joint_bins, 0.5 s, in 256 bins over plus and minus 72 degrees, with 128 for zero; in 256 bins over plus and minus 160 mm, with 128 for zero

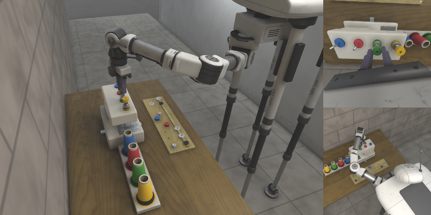R joints -40 100 80 81 81 101 122, 814 -17 243, 0 0 -100, -26 97 0, 26. Torso joints 580. Base. Camera 949 869 775, -27 -77 -58, -94 33 0

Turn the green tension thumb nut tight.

128 126 126 128 129 129 183 76 128 128 128 128
